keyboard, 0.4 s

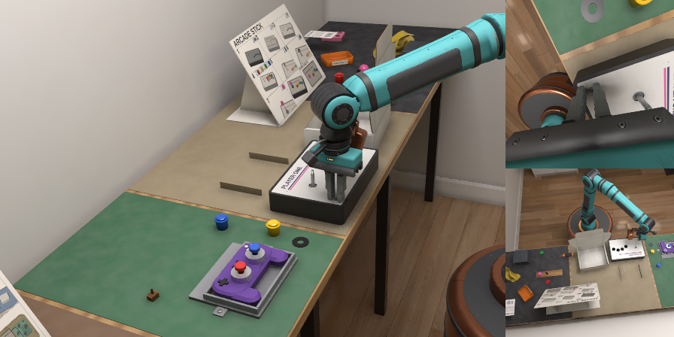R 130 759 1182, 0 100 0, -83 0 55, 14. Base. Camera 1680, -4 49 87, 100 8 0

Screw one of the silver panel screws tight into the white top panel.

> a1 q47
